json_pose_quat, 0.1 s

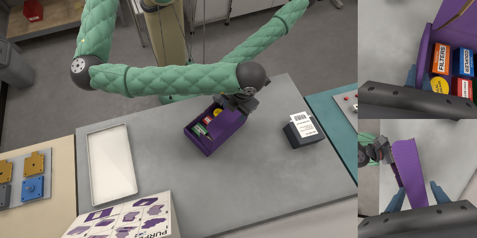R 827 -218 1141, -2 -1 -100, 99 16 -2, 64. L 732 -107 879, 56 9 -82, 16 -99 0, 9. Base. Camera 1020 -512 1802, -39 16 -91, 53 84 -8
{"right": {"position": [0.827, -0.218, 1.141], "rotation": [0.007, -0.650, -0.760, 0.010], "gripper": 0.064}, "left": {"position": [0.732, -0.107, 0.879], "rotation": [0.024, -0.952, -0.076, -0.296], "gripper": 0.009}, "base": [0.000, 0.000, 0.000]}

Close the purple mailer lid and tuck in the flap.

{"right": {"position": [0.828, -0.218, 1.144], "rotation": [0.014, -0.649, -0.760, 0.020]}, "left": {"position": [0.733, -0.107, 0.872], "rotation": [0.023, -0.950, -0.074, -0.303], "gripper": 0.005}}
